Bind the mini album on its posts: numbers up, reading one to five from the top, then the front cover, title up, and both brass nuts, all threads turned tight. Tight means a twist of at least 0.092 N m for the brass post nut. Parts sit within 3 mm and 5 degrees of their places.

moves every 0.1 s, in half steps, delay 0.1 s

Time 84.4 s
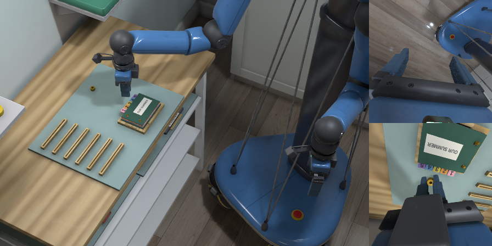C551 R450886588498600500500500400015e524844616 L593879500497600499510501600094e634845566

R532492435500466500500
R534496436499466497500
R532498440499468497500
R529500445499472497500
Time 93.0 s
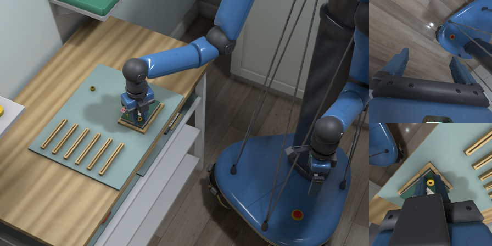C551 R462891564500600500420500440023e527844609 L593879500497600499510501600094e634845566

R502498501500394500500
R500500500500396500500
R500500500500396500500
R500500500500394500500
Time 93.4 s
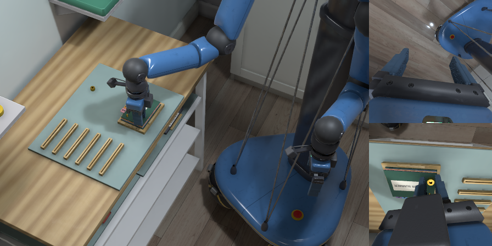C551 R462891564500600500487500401023e527844609 L593879500497600499510501600094e634845566

R500500500500402500500
R500500500500440500500
R500498500500478500500
hold
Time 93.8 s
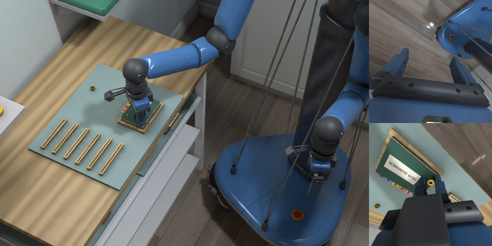C551 R462891564500600500543500410023e527844609 L593879500497600499510501600094e634845566

R500500500500500500494
hold
hold
hold
hold
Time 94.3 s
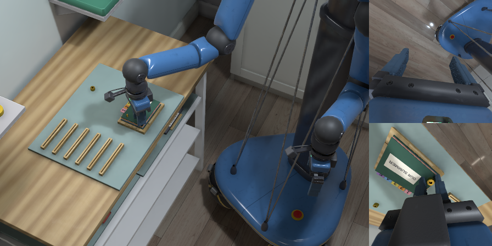C551 R462891564500600500544500410019e527844609 L593879500497600499510501600094e634845566

R500498500499500502494
hold
R500500500500500500500
R500500500500508500500
